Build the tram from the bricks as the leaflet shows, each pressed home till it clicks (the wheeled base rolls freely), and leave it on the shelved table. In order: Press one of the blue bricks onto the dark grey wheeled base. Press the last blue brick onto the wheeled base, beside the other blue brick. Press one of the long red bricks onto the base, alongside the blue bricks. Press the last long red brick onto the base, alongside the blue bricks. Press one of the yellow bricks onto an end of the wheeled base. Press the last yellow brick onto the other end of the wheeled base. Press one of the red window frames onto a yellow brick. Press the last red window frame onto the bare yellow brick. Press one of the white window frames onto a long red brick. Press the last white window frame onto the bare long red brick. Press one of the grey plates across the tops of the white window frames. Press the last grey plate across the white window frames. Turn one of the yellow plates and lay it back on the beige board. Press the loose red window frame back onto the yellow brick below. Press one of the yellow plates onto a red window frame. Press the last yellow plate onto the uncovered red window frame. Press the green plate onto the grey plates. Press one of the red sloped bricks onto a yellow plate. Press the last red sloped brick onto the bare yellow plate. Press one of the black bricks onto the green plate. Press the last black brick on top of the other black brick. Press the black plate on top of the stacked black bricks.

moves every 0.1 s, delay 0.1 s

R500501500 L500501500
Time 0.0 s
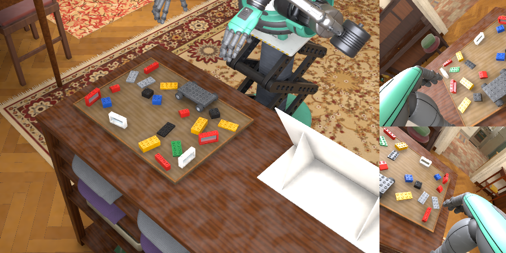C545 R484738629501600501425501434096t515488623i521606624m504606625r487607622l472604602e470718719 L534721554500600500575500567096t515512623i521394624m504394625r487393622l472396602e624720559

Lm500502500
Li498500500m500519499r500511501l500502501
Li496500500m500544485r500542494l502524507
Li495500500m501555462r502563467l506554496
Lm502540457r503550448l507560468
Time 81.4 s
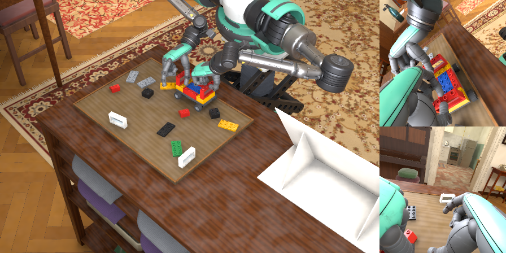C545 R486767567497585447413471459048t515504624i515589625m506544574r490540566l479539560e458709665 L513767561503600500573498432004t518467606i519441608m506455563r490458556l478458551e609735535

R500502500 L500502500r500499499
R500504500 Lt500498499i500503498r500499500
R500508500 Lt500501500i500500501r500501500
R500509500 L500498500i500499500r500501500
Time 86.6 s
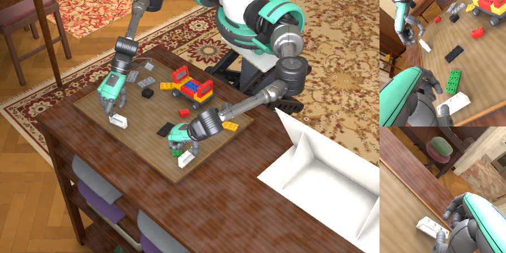C545 R438776540500600500446500416011t517528607i518565608m506544574r490540566l479539560e464727645 L493775497500600500574500433012t517472607i518435608m507456575r490460566l478461559e574732529

R498514499e499512498
R499515499e499513499 L500501500
R500512500t500503500i500497500e499508500
R501507500t500505500i500495500e499506500
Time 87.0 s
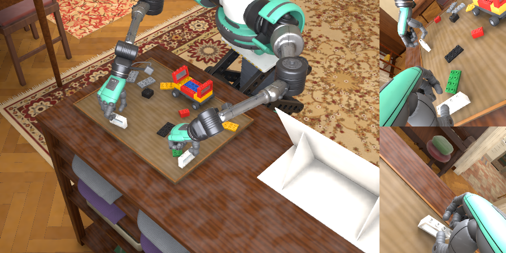C545 R437780539500600500446500416011t517528607i518565608m506544574r490540566l479539560e464731644 L494775497500600500574500433012t517472607i518435608m507456575r490460566l478461559e574732529

R500504501i500495500e499505500
R500503501t500503500i500495500
Ri501495500
Rt500499500i500499500
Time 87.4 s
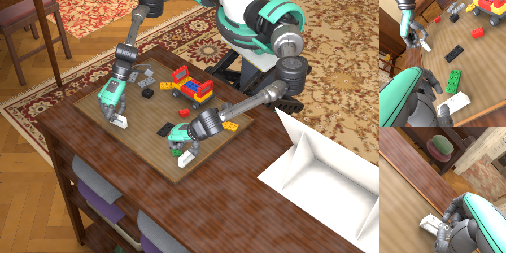C545 R437782539500600500446500416004t517533607i518560608m506543574r490540566l479539560e464734644 L493775497500600500574500433012t517472607i518435608m507456575r490460566l478461559e574732529

Rt501500499i501498498m500500499r500500499l500500499
Rt501502498i501497498m500500497r500500497l500500498
Rl501500497
Rt500504498i500495498m500500497r500500497
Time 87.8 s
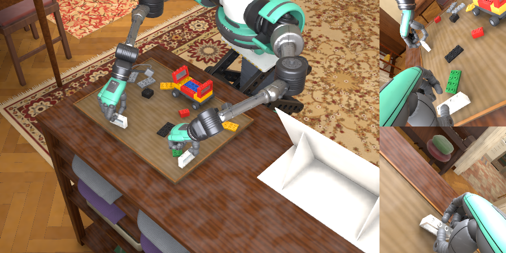C545 R437782540500600500446500416004t518532606i519559608m506544573r490540565l479539559e464734644 L493775497500600500574500433012t517472607i518435608m507456575r490460566l478461559e574732529

R500499500t500504498m500500497r500500497l501501497
R501496500t500505498i501493497m500500497r500500497
R502491501m500500497r500500497l500500498
R505487503500501500500t500506497i501492496m500500497r500500497l500500498
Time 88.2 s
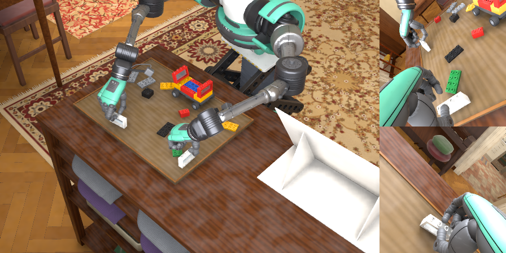C545 R437781539500600500446500416004t518533606i518559608m506544569r490540561l479540555e464733644 L493775497500600500574500433012t517472607i518435608m507456575r490460566l478461559e574732529

R516484508500502500500
R529483513500502499500m500500497r500501498l500501498
R537483517501503499500
R541483518501503499500e494479513
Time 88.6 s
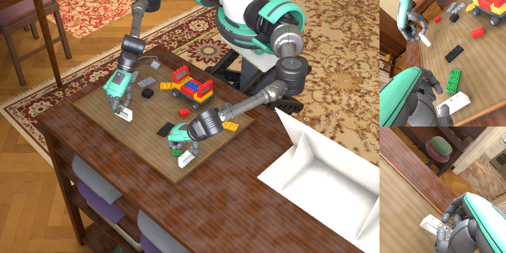C545 R444774542501600500444500417004t518533607i518559608m506544566r490540558l479540553e461729648 L493775497500600500574500433012t517472607i518435608m507456575r490460566l478461559e574732529

R542484519501503499500m500501498r499501499l500501499e497477510
R543484520502504499500
R543485520502504499500
R543485519501503499500r500501499
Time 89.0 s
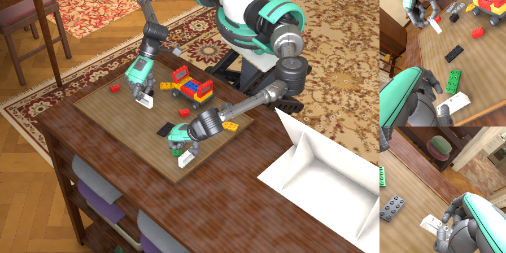C545 R462767550501600501440502420004t518533607i518559608m506545563r490541557l478541552e459721654 L494775497500600500574500433012t517472607i518435608m507456575r490460566l478461559e574732529

R543486519501503499500
R543487520502504499500e507483499
R543488520502504498500e509481499
R543488519502503498500
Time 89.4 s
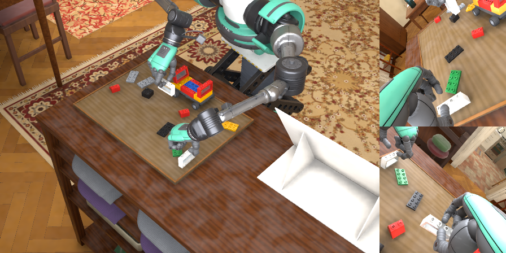C545 R481760558502600502436503424004t518533607i518559608m506545563r490542556l478541551e460715655 L493775497500600500574500433012t517472607i518435608m507456575r490460566l478461559e574732529

R539489517501503499500
R533493515501502499500
R519499509501501500500
R508505503501501500500
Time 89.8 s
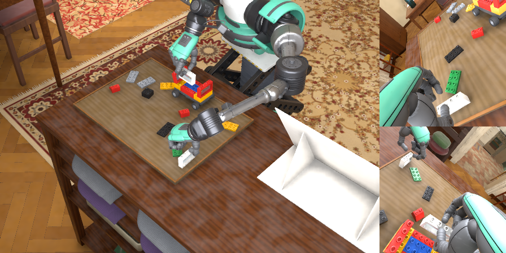C545 R497755566504600503432504427004t518533607i518559608m506545563r490542556l478541551e464709654 L494775497500600500574500433012t517472607i518435608m507456575r490460566l478461559e574732529

hold
hold
R500501501
hold
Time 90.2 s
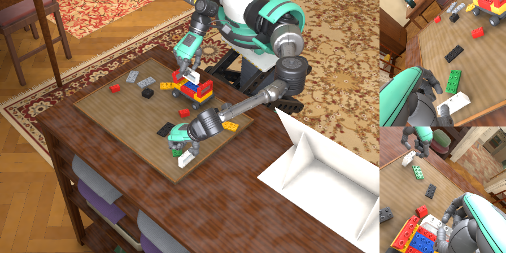C545 R499756567504600503431505427004t518533607i518559608m506545563r490542556l478541551e464709653 L493775497500600500574500433012t517472607i518435608m507456575r490460566l478461559e574732529

R499501501500499499500
R495503504499499497500
R491506507497499495500
R492516505
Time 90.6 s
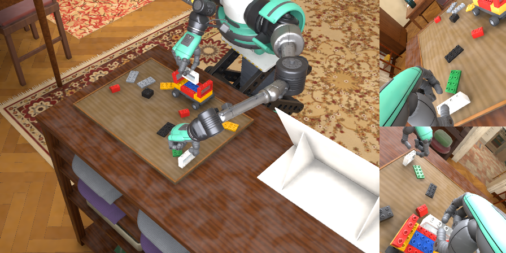C545 R498757568507600502432506427004t518533607i518559608m506545563r490542556l478541551e463710654 L494775497500600500574500433012t517472607i518435608m507456575r490460566l478461559e574732529

R496525502e494507503
R500525500e498505500
R500519500e499504499
R501512500
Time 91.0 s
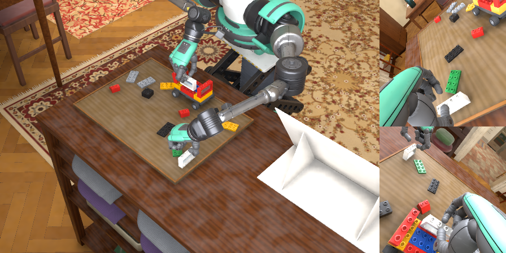C545 R496766568509600501433506426004t518533607i518559608m506545563r490542556l478541551e459715657 L494775497500600500574500433012t517472607i518435608m507456575r490460566l478461559e574732529

R501508501
R500504501
hold
R500503500
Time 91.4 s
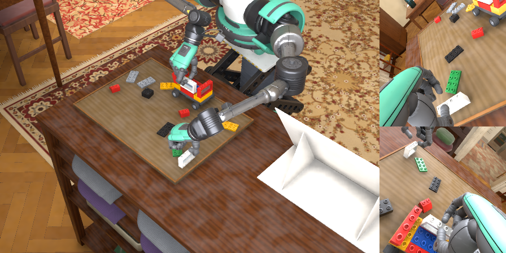C545 R497768569509600501433506426004t518533607i518559608m506545563r490542556l478541551e459715657 L494775497500600500574500433012t517472607i518435608m507456575r490460566l478461559e574732529

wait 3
Rt500503498i501496498
Rt500501500i500499500
Rt500499500i500501500
Rt500498500i500502500
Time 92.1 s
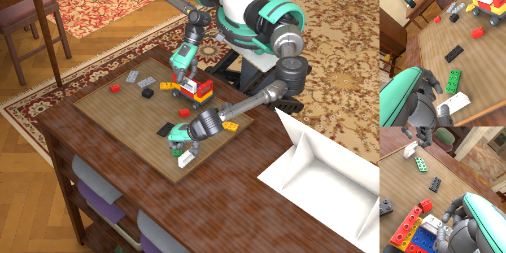C545 R497768569509600501433506426004t518533606i518559608m506545563r490542556l478541551e459715657 L494775497500600500574500433012t517472607i518435608m507456575r490460566l478461559e574732529

Rt500497500i500503500
Rt500496500i500503500
hold
Rt500501500i500502500m500499505r500498503l500499502
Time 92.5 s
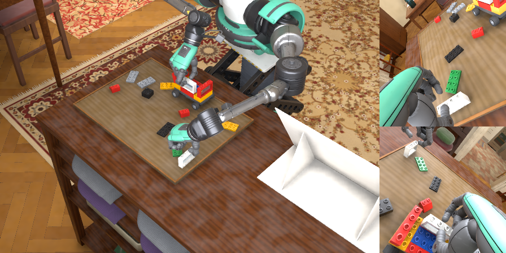C545 R497768569509600501433507426009t518530606i518562608m506545563r490542556l478541551e459716656 L493775497500600500574500433012t517472607i518435608m507456575r490460566l478461559e574732529

R500499500t500501500m500498507r500498506l501498505
R500496501t500501500m500499508
R500494501t500504500i500495500m500500507r500500507l501499506
R500496501t500505500
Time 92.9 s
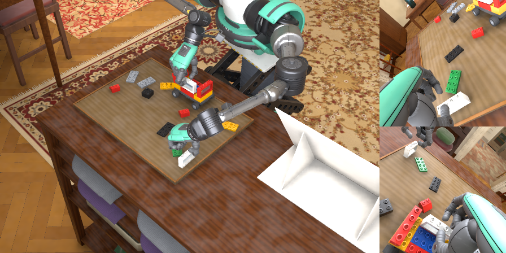C545 R497767569509600501433506426009t518530606i518564608m506543571r490540562l479539556e459715657 L493775497500600500574500433012t517472607i518435608m507456575r490460566l478461559e574732529

Ri500494500
hold
R500503500t500502500
R500505500
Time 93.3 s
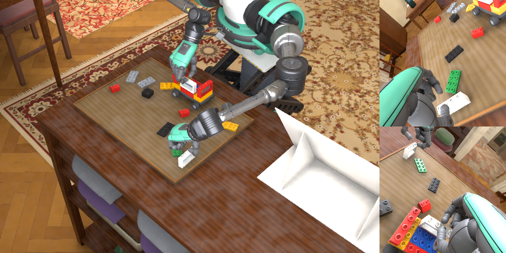C545 R497766569509600501433506426001t518534606i518558608m506543574r490540566l479539560e459715657 L494775497500600500574500433012t517472607i518435608m507456575r490460566l478461559e574732529

R500507501t499503500
R501509501t500500499i501497499r500500499
R501511501t500504497i501494498m500500498r500500497l500500498
R500512501t501507496i502491496m500500497
